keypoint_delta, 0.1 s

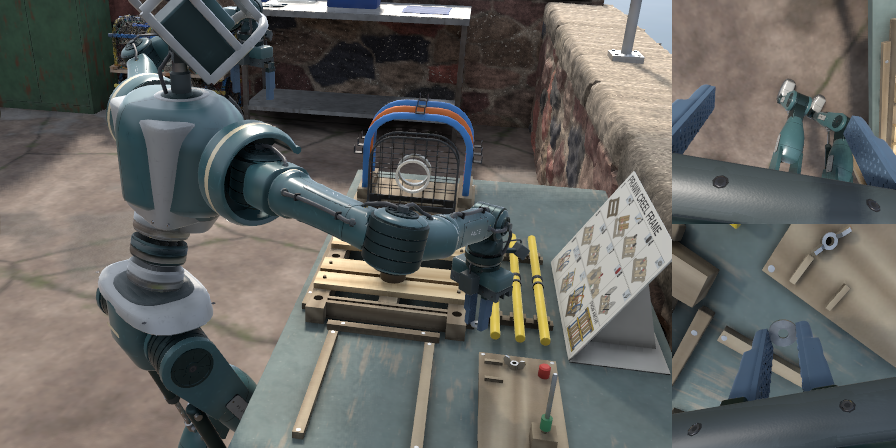R 280 727 1112, 1 100 0, 62 -1 -79, 21. L -210 468 1789, 0 100 -1, 80 -1 -61, 110. Base. Camera 826, 1 43 90, 100 -2 0

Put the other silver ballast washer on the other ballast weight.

R475493546513499484486500517 L500500500 B500500500
